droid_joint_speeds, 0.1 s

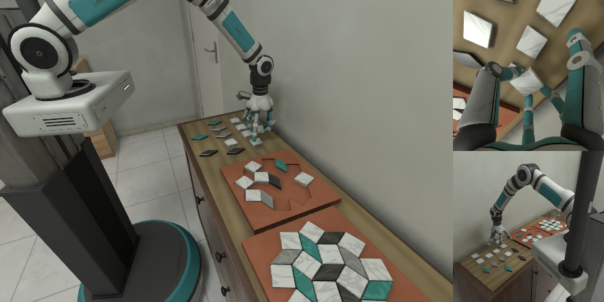R joints -19 56 84 0 40 22, 634 200 873, 0 0 -100, 100 -5 0, 47, tips 0 -33 147, 94 -31 143, 18 25 147, -18 25 147, -95 -31 143. Torso joints 779. Base. Camera 486 -600 1315, 0 82 -57, 100 -4 -6

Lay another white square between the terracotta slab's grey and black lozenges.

[0.45, -0.18, 0.37, 0.03, -0.20, 0.15, 0.80, 0.000, 0.000, 0.000, 0.000, 0.000, 0.000, 0.000, 0.000, 0.000, 0.000, 0.000, 0.000, 0.000, 0.000, 0.000, 0.000, 0.000, 0.000, 0.00]
